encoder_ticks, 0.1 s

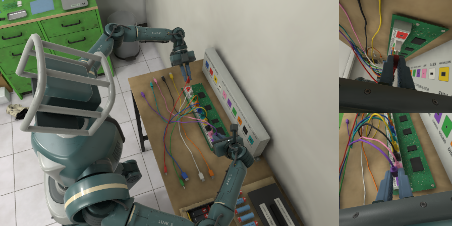R joints 74 34 -83 79 -57 53 -63, 532 -27 89, -1 79 -61, 100 1 0, 12. L joints 85 55 -102 59 -30 78 -100, 531 309 90, -1 -79 -61, 100 0 -1, 10. Torso joints 343. Base. Camera 155 -513 1112, 19 53 -82, 94 -33 0
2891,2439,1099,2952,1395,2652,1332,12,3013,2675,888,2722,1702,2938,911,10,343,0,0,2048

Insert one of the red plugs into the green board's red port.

2852,2424,1122,2912,1420,2649,1275,0,2973,2650,903,2674,1732,2945,872,0,343,0,0,2048
